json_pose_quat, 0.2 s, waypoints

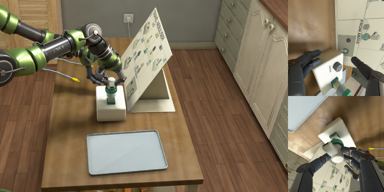R 602 -168 172, 23 20 -95, -53 85 5, 21, tips 0 -18 143, 12 20 146, -12 20 146. L 666 -34 101, 47 -45 -76, 59 -48 65, 76, tips 0 47 144, 12 -45 145, -12 -45 145. Base. Camera -55 -1148 980, 52 62 -59, 79 -61 6
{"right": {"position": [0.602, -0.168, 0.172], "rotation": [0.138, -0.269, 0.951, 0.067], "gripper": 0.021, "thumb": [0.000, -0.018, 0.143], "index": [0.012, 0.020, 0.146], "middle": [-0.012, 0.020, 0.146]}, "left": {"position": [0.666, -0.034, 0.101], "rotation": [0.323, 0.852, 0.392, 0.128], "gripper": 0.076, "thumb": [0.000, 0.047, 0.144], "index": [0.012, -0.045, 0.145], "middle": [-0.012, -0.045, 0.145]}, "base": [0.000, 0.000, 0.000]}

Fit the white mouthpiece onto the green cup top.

{"right": {"position": [0.602, -0.167, 0.172], "rotation": [0.137, -0.276, 0.949, 0.068], "gripper": 0.024, "thumb": [0.000, -0.020, 0.143], "index": [0.012, 0.023, 0.146], "middle": [-0.012, 0.022, 0.146]}, "left": {"position": [0.664, -0.021, 0.107], "rotation": [0.294, 0.898, 0.288, 0.157], "gripper": 0.055, "thumb": [0.000, 0.034, 0.132], "index": [0.012, -0.033, 0.133], "middle": [-0.012, -0.033, 0.133]}}
